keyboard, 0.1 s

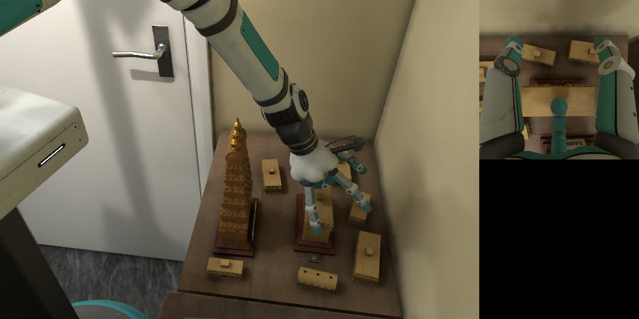R 196 646 592, 45 89 -7, -80 37 -48, 120, tips 0 -93 146, 86 -28 146, 54 74 146, 12 -17 93, -85 -28 146. Base. Camera 753, 0 67 74, 100 0 0

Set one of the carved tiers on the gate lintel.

> d3 r12 w16 x1
